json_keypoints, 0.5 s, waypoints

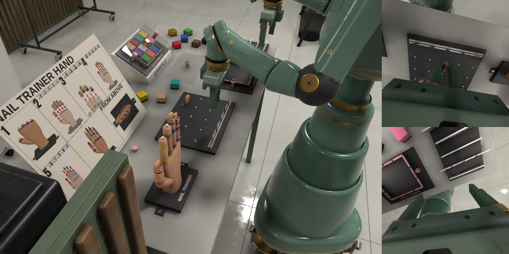R 366 -189 107, 0 0 -100, 0 -100 0, 110. L 364 291 99, 0 -1 -100, -14 99 -1, 16. Base. Camera 46 1017 693, 36 -65 -67, -87 -49 1
{"right": {"points": [365.9, -189.0, 226.7, 365.8, -124.0, 106.7, 365.8, -254.0, 106.7]}, "left": {"points": [363.8, 292.3, 219.4, 361.4, 309.2, 99.3, 366.5, 273.8, 99.5]}, "base": [0.0, 0.0, 0.000]}

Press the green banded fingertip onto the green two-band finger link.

{"right": {"points": [365.8, -188.8, 226.8, 365.8, -123.8, 106.8, 365.8, -253.8, 106.8]}, "left": {"points": [356.3, 401.3, 322.5, 360.0, 410.0, 202.4, 351.7, 391.4, 202.5]}, "base": [0.1, -0.1, 0.000]}
